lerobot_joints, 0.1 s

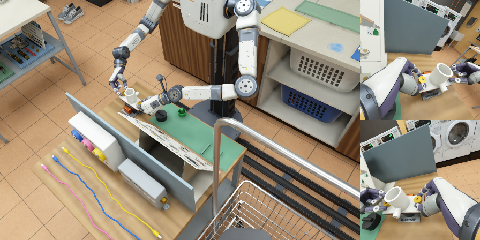R joints 5 34 -15 103 55 -37 44, 560 -177 78, 20 79 -58, 97 -24 0, 8, tips 13 31 123, 15 63 125, 7 44 63, -10 43 56, -22 42 50. L joints 48 32 -79 94 21 -22 104, 562 -47 78, -1 -82 -58, -100 1 0, 8, tips 16 -30 124, 16 -62 125, 7 -45 63, -10 -43 56, -22 -42 51. Torso joints 818. Base. Camera 1075 786 1146, -41 -45 -79, -65 75 -8
{"right_j1.pos": 4.9, "right_j2.pos": 33.8, "right_j3.pos": -14.8, "right_j4.pos": 103.0, "right_j5.pos": 54.8, "right_j6.pos": -37.2, "right_j7.pos": 43.7, "right_grip.pos": 8, "right_thumb_x.pos": 13.2, "right_thumb_y.pos": 30.9, "right_thumb_z.pos": 123.3, "right_index_x.pos": 15.3, "right_index_y.pos": 63.0, "right_index_z.pos": 125.2, "right_middle_x.pos": 6.8, "right_middle_y.pos": 44.5, "right_middle_z.pos": 62.8, "right_ring_x.pos": -10.0, "right_ring_y.pos": 43.0, "right_ring_z.pos": 55.6, "right_little_x.pos": -22.0, "right_little_y.pos": 42.1, "right_little_z.pos": 50.5, "left_j1.pos": 48.4, "left_j2.pos": 32.4, "left_j3.pos": -78.8, "left_j4.pos": 94.3, "left_j5.pos": 21.4, "left_j6.pos": -22.0, "left_j7.pos": 104.0, "left_grip.pos": 9, "left_thumb_x.pos": 15.5, "left_thumb_y.pos": -30.0, "left_thumb_z.pos": 124.3, "left_index_x.pos": 15.5, "left_index_y.pos": -62.1, "left_index_z.pos": 125.2, "left_middle_x.pos": 6.7, "left_middle_y.pos": -44.8, "left_middle_z.pos": 62.8, "left_ring_x.pos": -10.3, "left_ring_y.pos": -43.0, "left_ring_z.pos": 56.2, "left_little_x.pos": -22.0, "left_little_y.pos": -41.8, "left_little_z.pos": 50.8, "t1.pos": 818.1, "forward.pos": 0.0, "left.pos": 0.0, "turn_left.pos": 0.0}

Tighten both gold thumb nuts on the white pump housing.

{"right_j1.pos": 2.4, "right_j2.pos": 30.0, "right_j3.pos": -12.3, "right_j4.pos": 105.4, "right_j5.pos": 45.0, "right_j6.pos": -37.9, "right_j7.pos": 50.8, "right_grip.pos": 0, "right_thumb_x.pos": 22.9, "right_thumb_y.pos": 68.1, "right_thumb_z.pos": 105.3, "right_index_x.pos": 23.5, "right_index_y.pos": 25.7, "right_index_z.pos": 104.8, "right_middle_x.pos": 6.8, "right_middle_y.pos": 44.5, "right_middle_z.pos": 62.7, "right_ring_x.pos": -10.1, "right_ring_y.pos": 43.3, "right_ring_z.pos": 55.5, "right_little_x.pos": -21.6, "right_little_y.pos": 42.1, "right_little_z.pos": 50.4, "left_j1.pos": 48.7, "left_j2.pos": 32.5, "left_j3.pos": -79.1, "left_j4.pos": 94.2, "left_j5.pos": 21.8, "left_j6.pos": -21.7, "left_j7.pos": 104.0, "left_grip.pos": 0, "left_thumb_x.pos": 20.0, "left_thumb_y.pos": -69.6, "left_thumb_z.pos": 104.1, "left_index_x.pos": 22.8, "left_index_y.pos": -25.1, "left_index_z.pos": 104.5, "left_middle_x.pos": 6.7, "left_middle_y.pos": -44.9, "left_middle_z.pos": 62.8, "left_ring_x.pos": -10.6, "left_ring_y.pos": -42.4, "left_ring_z.pos": 56.0, "left_little_x.pos": -21.6, "left_little_y.pos": -41.8, "left_little_z.pos": 50.7, "t1.pos": 818.3, "forward.pos": 0.0, "left.pos": 0.0, "turn_left.pos": 0.0}
